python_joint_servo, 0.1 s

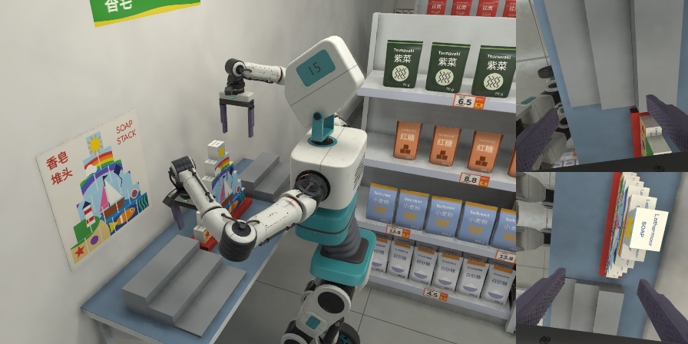R joints 130 20 -96 75 -56 106 -30, 445 -93 417, 1 0 -100, 100 -2 1, 106. L joints 108 77 -89 111 109 -100 -54, 381 346 247, 0 -18 -98, 100 -1 0, 128. Torso joints 365. Base. Camera -263 1269 1059, 37 -80 -48, -91 -41 -2
right.servo_j([2.264, 0.345, -1.672, 1.308, -0.970, 1.857, -0.531])
right.gripper.move(0.106)
left.servo_j([1.882, 1.350, -1.551, 1.930, 1.901, -1.745, -0.946])
left.gripper.move(0.128)
torso.move(0.365)
base.move(0.000, 0.000, 0.000)

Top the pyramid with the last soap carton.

right.servo_j([2.295, 0.494, -1.676, 1.491, -0.941, 1.856, -0.492])
right.gripper.move(0.128)
left.servo_j([1.883, 1.350, -1.552, 1.931, 1.899, -1.745, -0.945])
